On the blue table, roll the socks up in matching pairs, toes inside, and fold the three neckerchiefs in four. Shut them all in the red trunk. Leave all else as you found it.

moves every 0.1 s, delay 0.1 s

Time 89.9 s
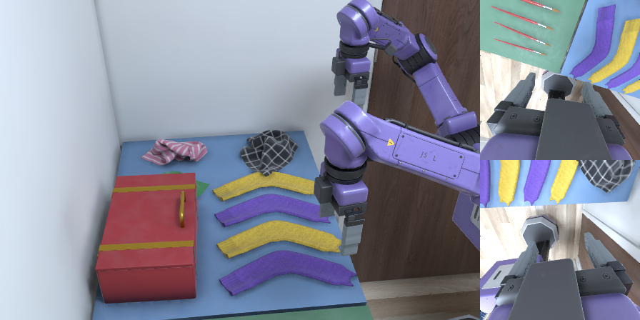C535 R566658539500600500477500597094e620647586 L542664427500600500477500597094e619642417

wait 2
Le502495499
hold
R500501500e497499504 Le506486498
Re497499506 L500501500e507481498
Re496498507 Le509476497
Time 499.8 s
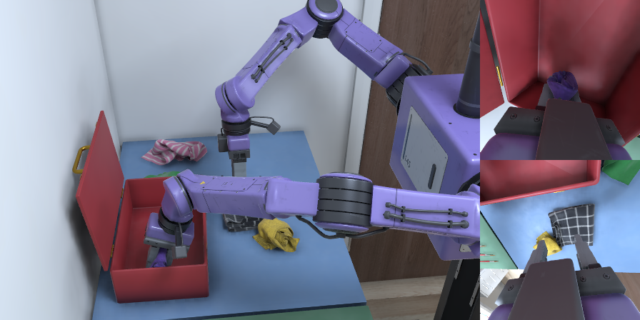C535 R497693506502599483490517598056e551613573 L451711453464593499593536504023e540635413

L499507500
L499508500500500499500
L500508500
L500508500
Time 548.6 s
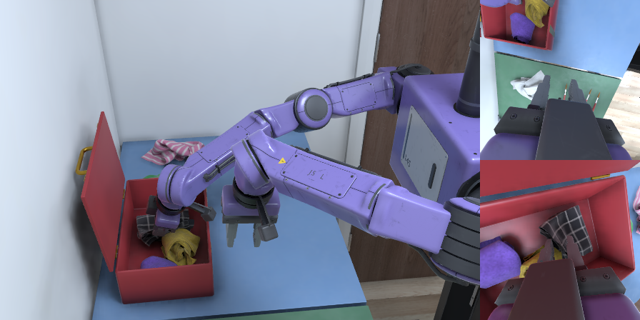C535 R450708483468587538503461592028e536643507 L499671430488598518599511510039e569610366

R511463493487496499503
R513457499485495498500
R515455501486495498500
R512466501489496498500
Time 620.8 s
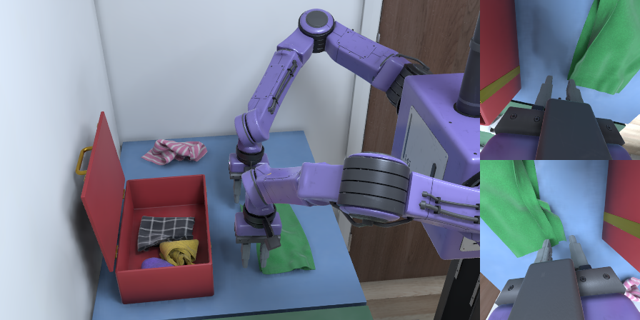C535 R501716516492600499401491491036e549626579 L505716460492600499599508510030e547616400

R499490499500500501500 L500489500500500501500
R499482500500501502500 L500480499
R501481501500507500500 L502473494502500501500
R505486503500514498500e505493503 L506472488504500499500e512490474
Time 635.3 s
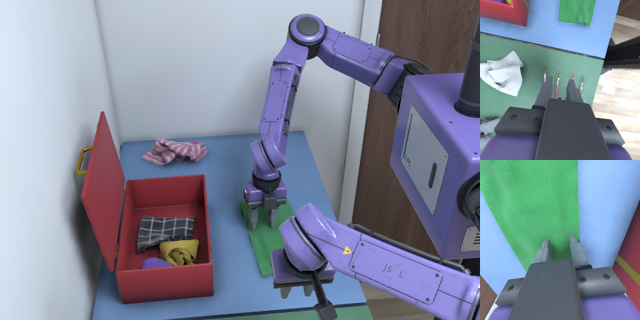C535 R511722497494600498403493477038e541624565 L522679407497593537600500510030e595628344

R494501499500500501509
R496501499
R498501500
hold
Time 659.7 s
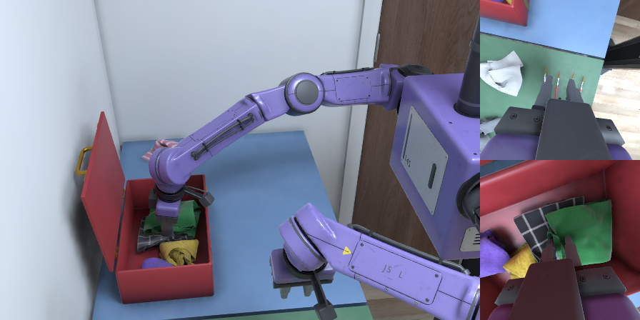C535 R454716487487599511504489599022e533640519 L522679407497593537600500510030e595628344

R500499488486498499500
R500498489487498499500
R501492493
R503486498496499499494
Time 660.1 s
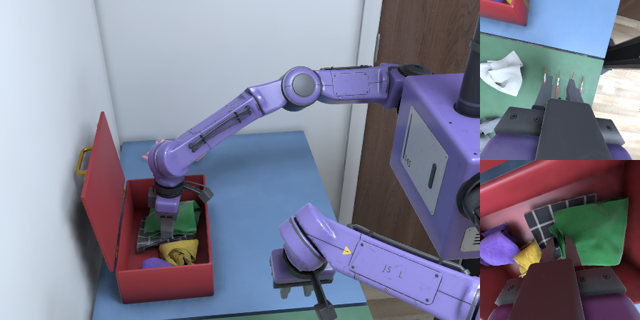C535 R454715484488599496502504600020e532638524 L522679407497593537600500510030e595628344

R504481501499499500500
R504479504501499500496
R504479510502498500500
R505479516502498500497
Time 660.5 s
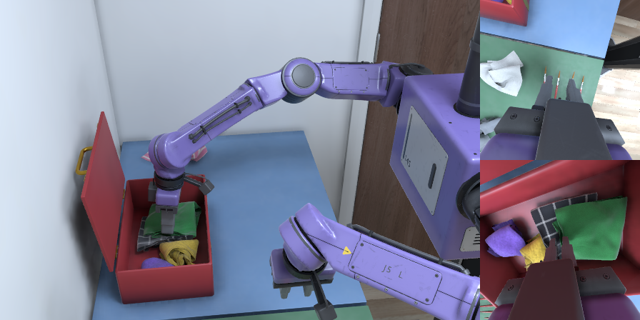C535 R455710484488599495501505600012e532633526 L522679407497593537600500510030e595628344

R506480520503497500500
R506481521503497500500
R504486515
R502492509
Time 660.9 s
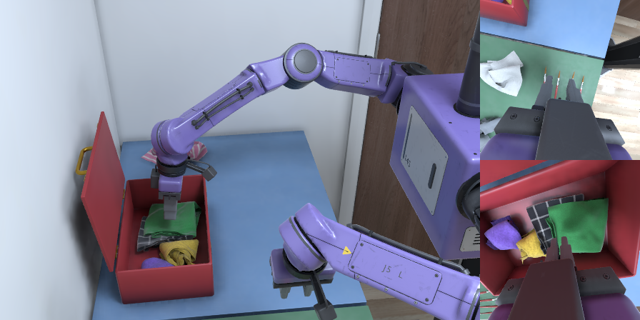C535 R456703490488599497497503600007e534626531 L522679407497593537600500510030e595628344

R501497504501500500500
hold
hold
hold
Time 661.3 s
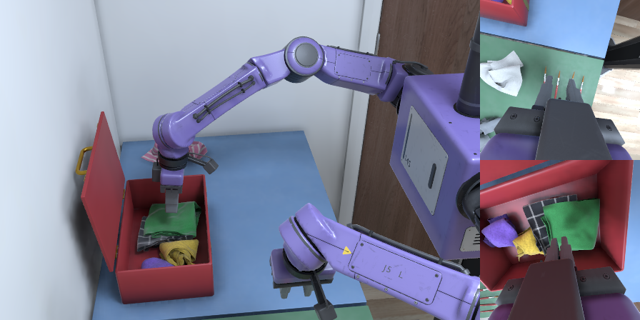C535 R457702491488599498497501600007e534625532 L522679407497593537600500510030e595628344

R502488510500498500505
R503476519500496501500
R504465528500495501500e509476529
R505463532501494502503
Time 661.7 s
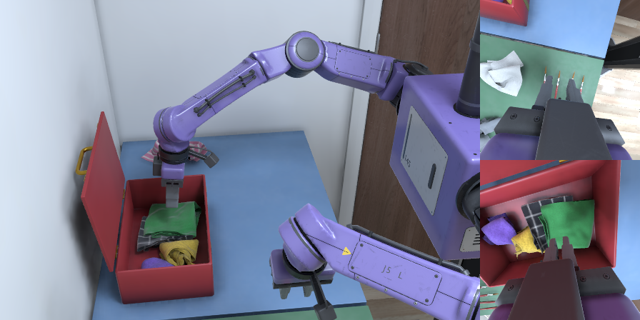C535 R457697496487599498494501600012e535620536 L521679407497593537600500510030e595628344

R504471537501493501500
R503481541500492500503
R502490545500492499500
R501493547500492499504
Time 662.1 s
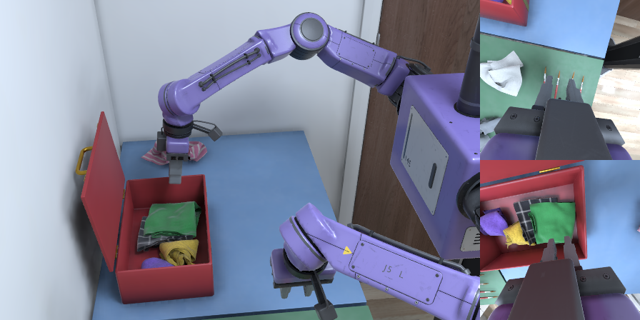C535 R458689508487599497486501599018e539615547 L522679407497593537600500510030e595628344

R502494548500492499500
R502494548500493499504e508502532
R502494548501493499500
R502495548501492499500
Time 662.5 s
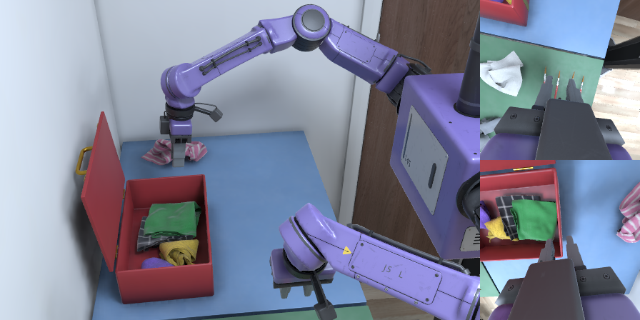C535 R459687523488599496478501597026e541615557 L522679407497593537600500510030e595628344

R502500549501491499500
R504506551501490498503
R505511552501490498500
R506513553501490498500
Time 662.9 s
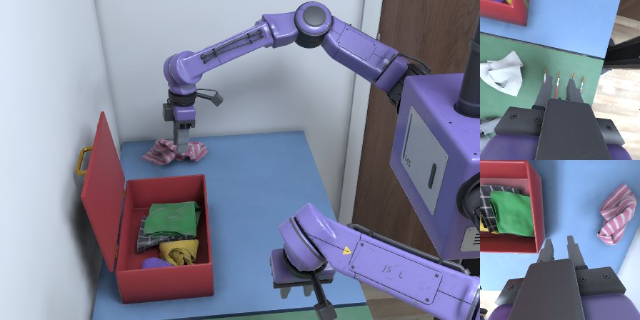C535 R460688539490599496468500595029e544617565 L522679407497593537600500510030e595628344

R506513553501490498500e508514526
R505513551501490498500e507515523
R504509537e505512517
R502505521500496499503
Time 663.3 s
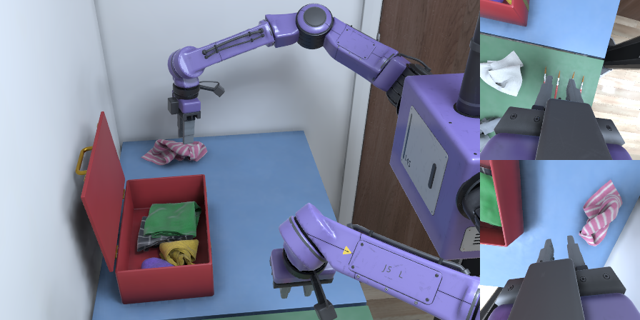C535 R461692555492600496458501591029e547621573 L522679407497593537600500510030e595628344

hold
hold
hold
hold
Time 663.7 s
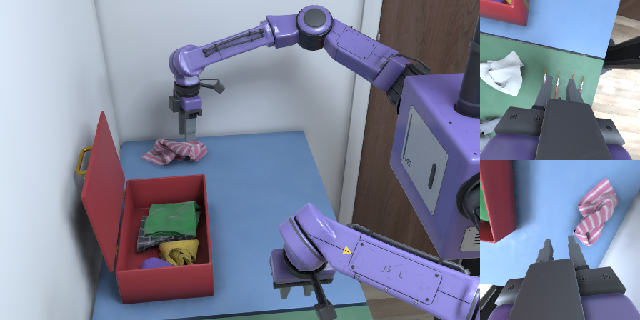C535 R461692557493600496456501590032e547622574 L522679407497593537600500510030e595628344

hold
hold
hold
R503504505500507499500
R506508509500513499500
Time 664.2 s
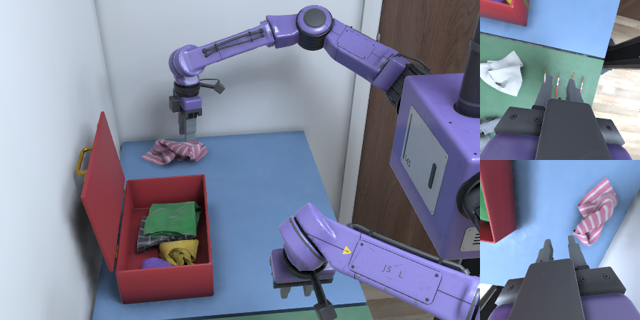C535 R461692557493600496458501591032e547622574 L522679407497593537600500510030e595628344

R509511514501519498500
R510512515501521498500
R510512515501521498500
R510512515500521498500
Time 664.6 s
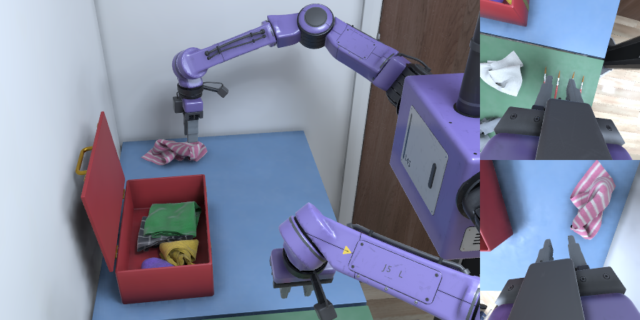C535 R464696562494600498478501598032e548621575 L522679407497593537600500510030e595628344

R510512515500521498500
R510513515500522498500
R510513515500522498500
R509513515500522498500
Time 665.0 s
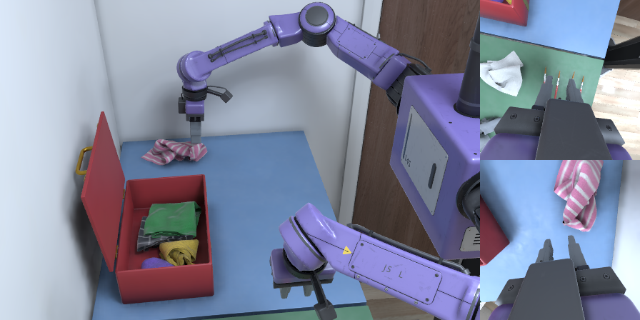C535 R467700566496600499502501600032e549620577 L522679407497593537600500510030e595628344

R507517514500522498500e501505504
R505522513500522498500
R503526512500522498500
R502528511500523498500
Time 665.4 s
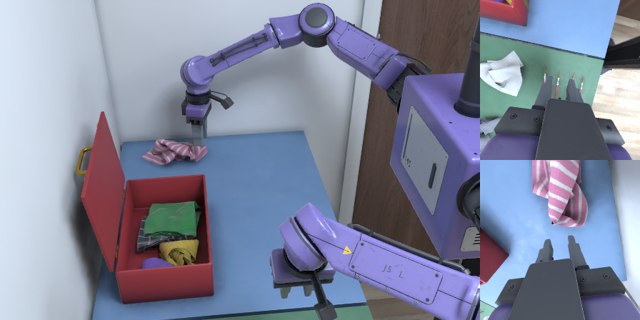C535 R469706571498600500526501597032e549622577 L522679407497593537600500510030e595628344

R502529510499523498500
R502527510499522498500
R501520507500516499500
hold
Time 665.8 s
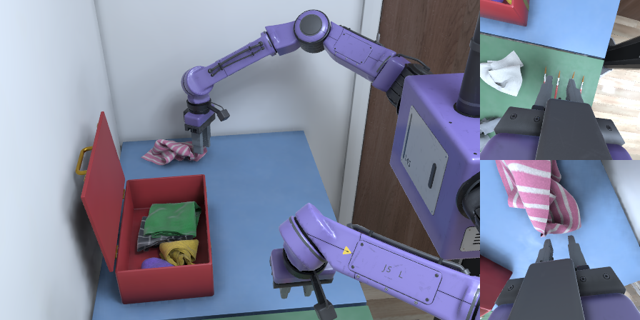C535 R470714574500600499546501589032e547625576 L522679407497593537600500510030e595628344

hold
hold
hold
hold
R500506501
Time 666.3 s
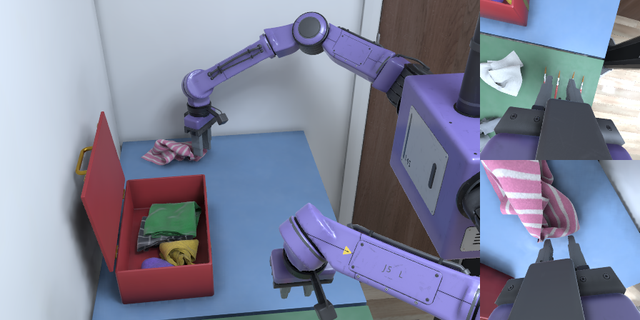C535 R470716574500600500551500586032e546626576 L522679407497593537600500510030e595628344

R500512501
R499517501
R498518501
R496513502500500500497
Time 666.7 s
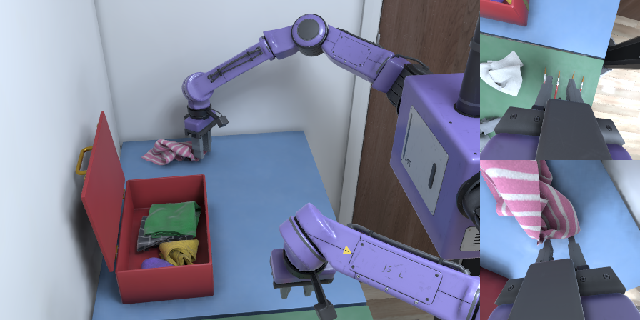C535 R470720574500600500551500586032e545629575 L522679407497593537600500510030e595628344

R495508503
R493503504
R493501504
hold
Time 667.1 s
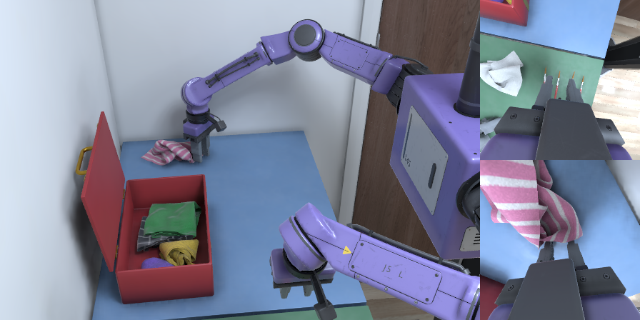C535 R468722575500600500550500586029e543631574 L522679407497593537600500510030e595628344

R497500502
hold
R499500500500500500503
hold
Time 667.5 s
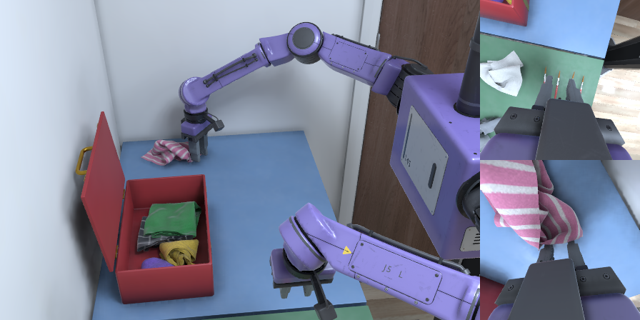C535 R467722576500600500551500586029e543632573 L522679407497593537600500510030e595628344

hold
R500500500500500500497
hold
hold
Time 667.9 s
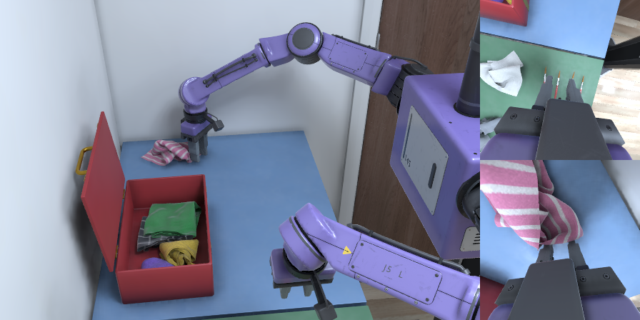C535 R467722576500600500550500586029e543632573 L522679407497593537600500510030e595628344

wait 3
R500501500
R500502500500500500503
R500503500
R501504500500500500492
R501503501500500500490
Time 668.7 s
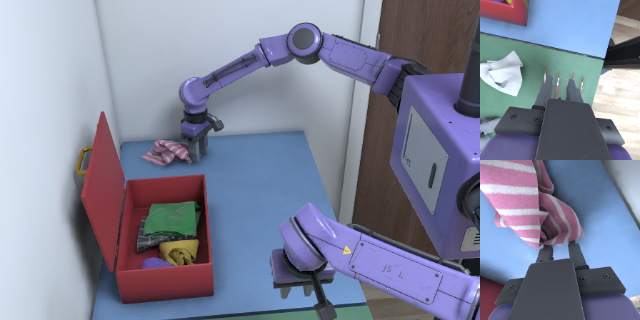C535 R467722576500600499551500586032e543632573 L522679407497593537600500510030e595628344

R502503502500500500490
R502503503
R502503504500500499494
R502503504
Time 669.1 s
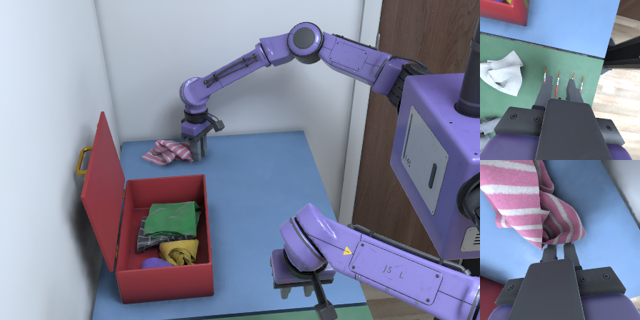C535 R467722576499600499550501586013e543632574 L522679407497593537600500510030e595628344

R502503504500500499496
R503503504
R503503504
hold
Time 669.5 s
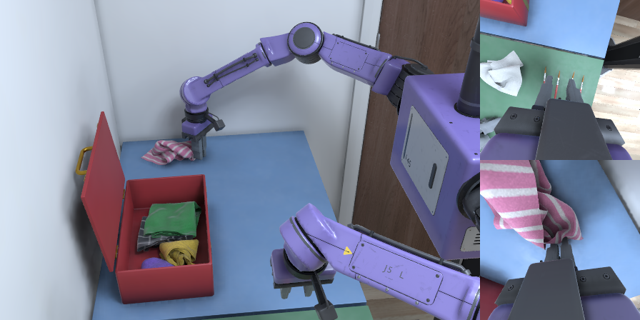C535 R467722577500600499550501586008e544632574 L522679407497593537600500510030e595628344

hold
hold
hold
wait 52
R502503500500500500505
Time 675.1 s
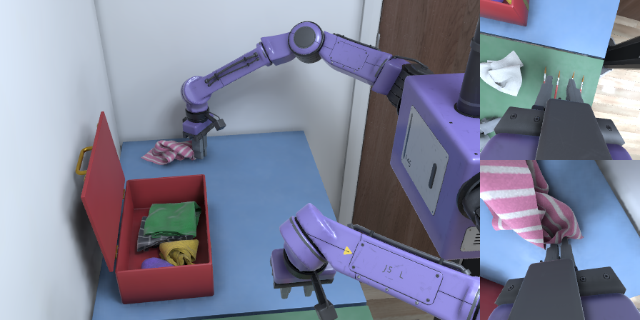C535 R468722577500600499550501586008e544632575 L522679407497593537600500510030e595628344

R503502500500500500512
R504501498
R504499497500500499515
R505492495
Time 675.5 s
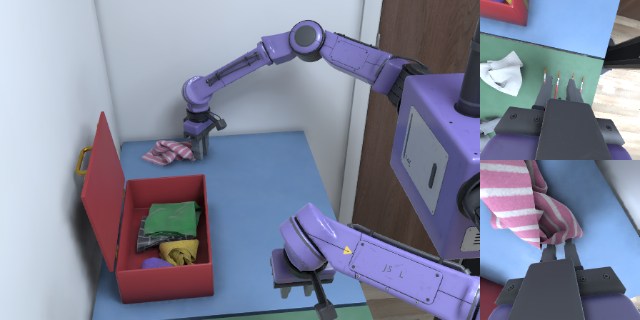C535 R468722577499600499550501586020e544631575 L522679407497593537600500510030e595628344

R505484493500500499515
R505476491
R505475491501500499500
R504481493
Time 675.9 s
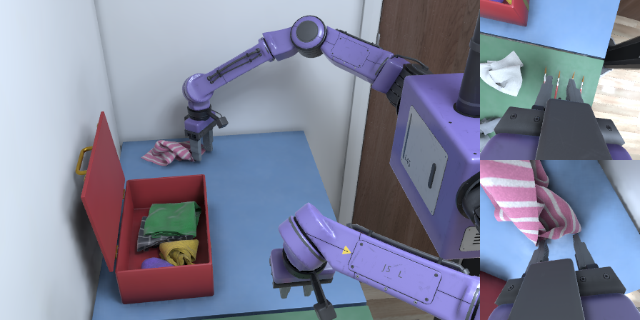C535 R470719576500600499550501586050e546628576 L521679407497593537600500510030e595628344

hold
hold
R500499500500500500500
hold
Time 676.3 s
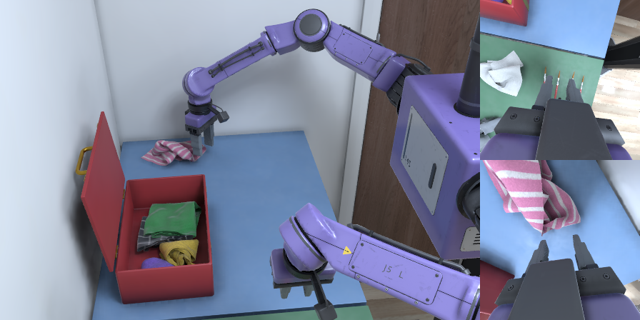C535 R471714574501600500551500586050e547624575 L521679407497593537600500510030e595628344

hold
R498502508500499500487
R496505517500498500475
R494507525500497500500
R494508526
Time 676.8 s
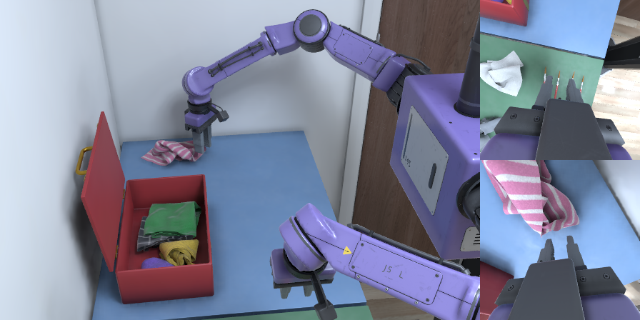C535 R470715577501600500549500587025e546626576 L522679407497593537600500510030e595628344

R495510519500498500500
R497511510
R499513504
R500513501
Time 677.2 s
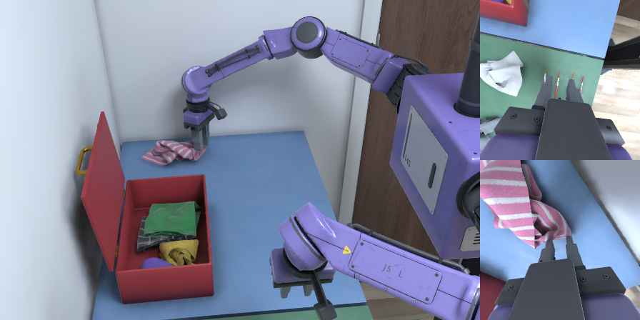C535 R468718582501600500548500588025e545630576 L522679407497593537600500510030e595628344

R500514501
R500513500
R500510500
hold
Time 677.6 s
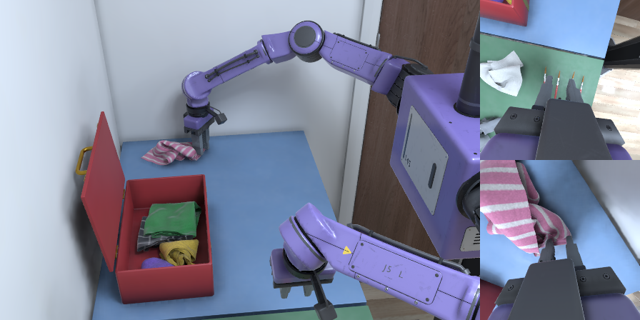C535 R468722583501600500548500588025e544632575 L522679407497593537600500510030e595628344

hold
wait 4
R500504500
hold
R501503500500500500494
